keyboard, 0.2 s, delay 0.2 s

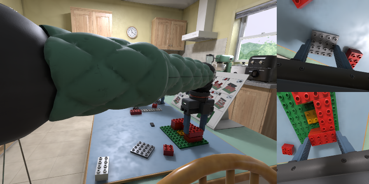R 223 248 472, 0 100 0, 95 0 30, 63. L 164 281 957, 0 100 1, -53 -1 85, 57. Camera 309, 1 22 97, 100 -3 0

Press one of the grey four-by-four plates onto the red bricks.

R> f2 x10 L> x10
